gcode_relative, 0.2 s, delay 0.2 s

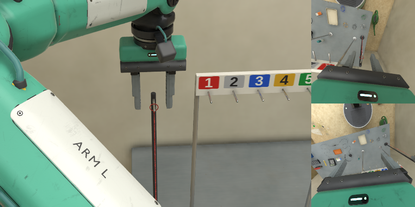R 424 30 1422, 0 0 -100, 0 100 0, 110. L 557 359 1262, 1 0 -100, -7 100 0, 46. Camera -97 339 1679, 84 2 -54, 2 -100 -1

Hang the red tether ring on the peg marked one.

T2 G91 G1 X1.9 Y-0.1 Z-2.9
